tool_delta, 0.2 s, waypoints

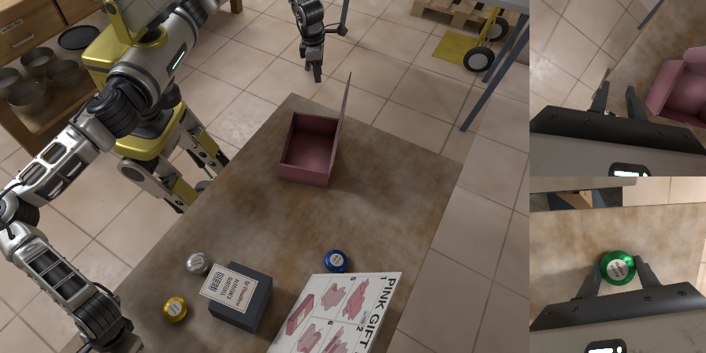R -335 831 86, -10 97 -24, -92 0 38, 57. L 156 716 888, 20 98 -6, -14 -3 -99, 30. Base. Camera 846, -2 82 57, 100 2 0

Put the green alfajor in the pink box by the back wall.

R500500499500500500498 B500500500
